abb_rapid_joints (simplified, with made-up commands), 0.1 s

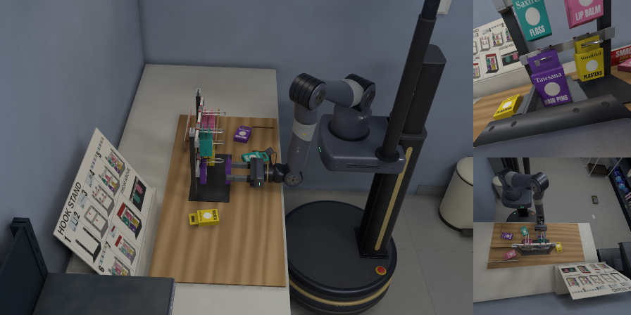R joints -48 70 101 -131 84 -7, 520 264 86, 100 -1 0, -1 -100 0, 55. Torso joints 554. Base. Camera 498 1584 1277, 0 -76 -65, -100 -3 3
MoveAbsJ [-48.2,70.0,101.0,-131.2,84.3,-6.9], v10, fine, tool0;
g_MoveTo 54.9;
Set_torso [554.3];
Set_base [0.0,0.0,0.0];

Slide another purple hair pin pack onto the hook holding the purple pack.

MoveAbsJ [-47.9,70.0,100.7,-131.4,84.1,-7.1], v20, fine, tool0;
g_MoveTo 52.9;
